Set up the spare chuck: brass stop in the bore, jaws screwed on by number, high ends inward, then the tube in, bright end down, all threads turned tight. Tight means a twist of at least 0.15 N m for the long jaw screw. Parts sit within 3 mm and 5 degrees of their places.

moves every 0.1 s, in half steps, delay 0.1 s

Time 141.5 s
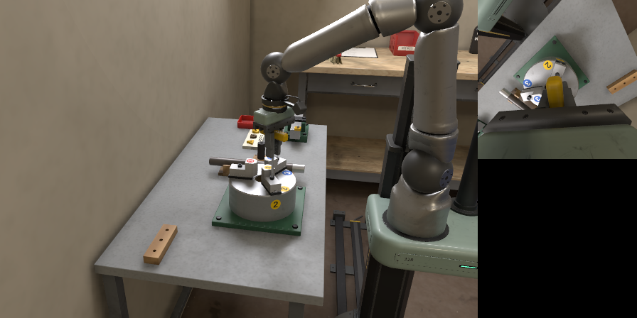C526 R523621496500600500409500460017e603526474

R499500501500614500500
R499500501500614500500
R499500501501616501500
R499500501501618501500
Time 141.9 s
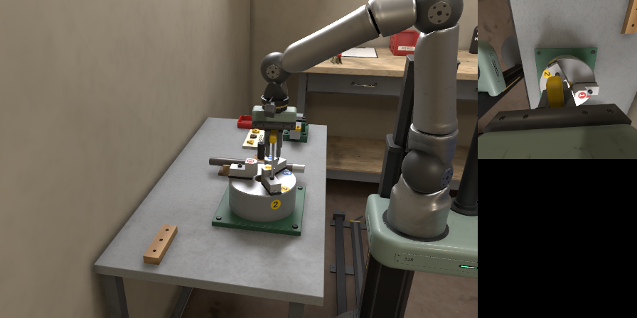C526 R523621497500600499406500535017e602526473

R499500501501616501500
R499500501500608500500
R499500501500566500500
R500500500501522501500
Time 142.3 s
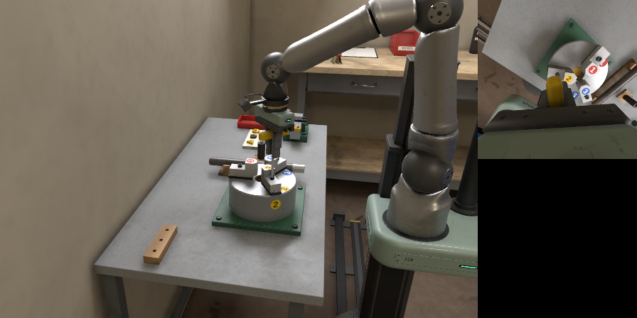C526 R523621497500600499464501593017e602526473

hold
hold
R499482501500488500500
R499468501500472500500
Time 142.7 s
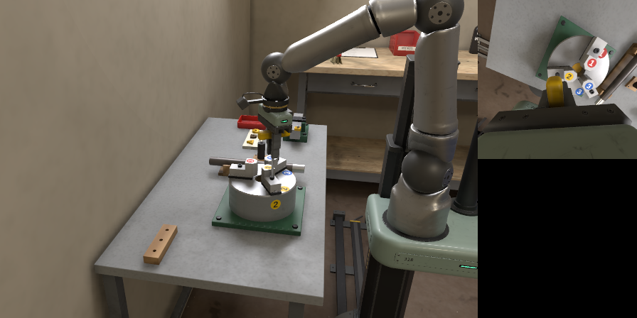C526 R523620497500600500462500592017e603526473

R500476500500438500500
R501492499500404500500
R500500500500390500500
R500500500500388500500
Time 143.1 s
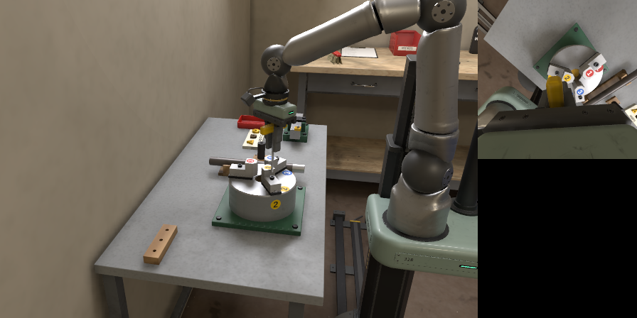C526 R523617497499600500414500551017e605526475

R500500500500388500500
R501500499500386500500
R500500500500386500500
R500500500500386500500
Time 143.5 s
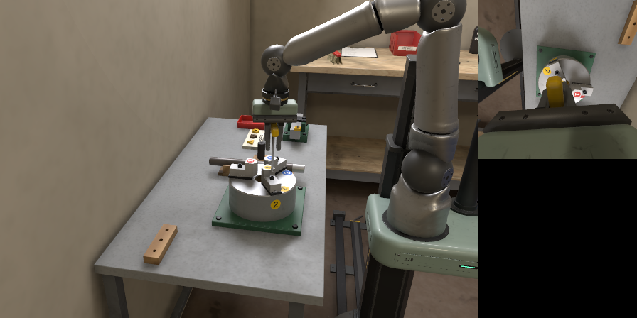C526 R523617496500600499403500477017e604526475

R500500500500388500500
R500500500500388500500
R501500501500386500500
R501500501500386500500
